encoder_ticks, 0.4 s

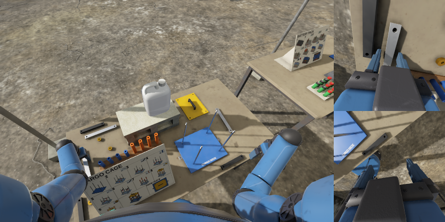R joints 44 8 98 0 -106 -44, 370 -495 201, 0 0 -100, 0 -100 0, 94. L joints 43 21 46 0 -67 -14, 403 521 24, 0 0 -100, 49 -87 0, 46. Torso joints 784. Base. Head 0 54. Camera 103 0 980, 58 0 -81, 0 -100 0
2548,2139,3158,2048,847,1548,94,2542,2292,2568,2048,1280,1888,46,784,0,0,2048,2049,2666

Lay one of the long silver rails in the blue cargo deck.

2548,2139,3158,2048,847,1548,94,2542,2308,2522,2048,1313,1888,46,784,0,0,2048,2048,2666
